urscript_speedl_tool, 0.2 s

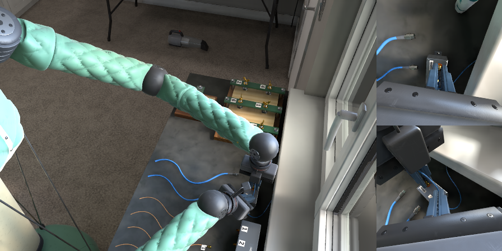R 199 1029 622, 64 60 47, 59 0 -80, 1. L 222 1034 676, 0 100 1, 92 0 -39, 8. Camera 1931, 0 73 68, 100 0 0

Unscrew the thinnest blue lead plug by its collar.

speedl(in_tool([0.000, 0.000, 0.000, 0.00, 0.00, 0.00]), a=5) # right
rq_move(253) # right
speedl(in_tool([-0.001, 0.001, 0.000, 0.04, 0.03, -2.09]), a=5) # left
rq_move(255) # left
